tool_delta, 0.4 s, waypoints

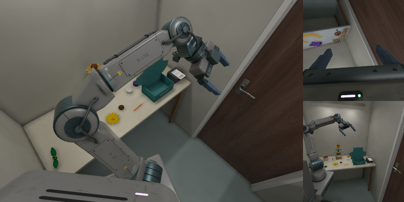R 266 347 382, 81 57 -13, 37 -32 88, 110. Base. Camera 1019, 6 79 61, 100 -8 0

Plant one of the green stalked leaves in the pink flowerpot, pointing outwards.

R499500501 B573492375
